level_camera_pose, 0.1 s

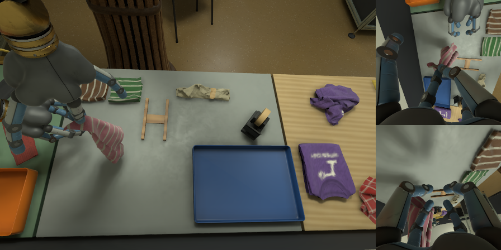R -340 663 262, 53 83 18, 54 -49 69, 44, tips 0 -32 179, 32 0 179, 0 32 179, -32 0 179. L -216 416 180, -8 98 -20, -68 9 72, 0, tips 0 11 182, 116 0 177, -4 -2 180, -115 0 177. Base. Camera 800, 6 93 37, 100 -7 0
R415666316553583518554451569044t500500500i500500500m500500500r500500500 L446604295492598480432509572000t500500500i500500500m500500500r500500500 B500500500

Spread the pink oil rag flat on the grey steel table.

R417663311563575519542446573045i501500500r499500500 Lt500468479m504540471
